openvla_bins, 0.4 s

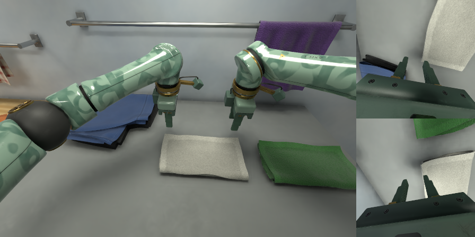R 181 9 546, 2 67 74, -9 74 -66, 40. L -27 -1 564, 1 67 75, -8 74 -66, 40. Base. Head 5 38. Camera 1256, 0 -79 -62

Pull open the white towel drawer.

128 128 128 128 128 128 94 128 128 128 128 128 128 92 117 115 133 128 128
